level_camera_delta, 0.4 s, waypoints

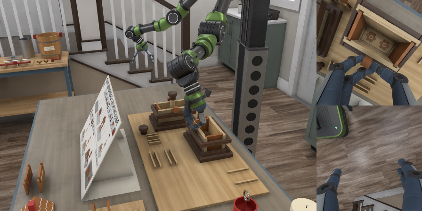R -143 715 2220, 0 100 0, -100 0 -2, 126, tips 0 -75 146, 12 74 147, -12 74 147. L 115 582 1001, 1 99 14, 61 11 -78, 0, tips 0 8 141, 12 -19 148, -12 6 140. Base. Camera 699, -2 44 90, 100 4 0

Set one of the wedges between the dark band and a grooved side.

R500499499500500500500 L501518501500500500500t500478488i500531486m500507496 B500500500
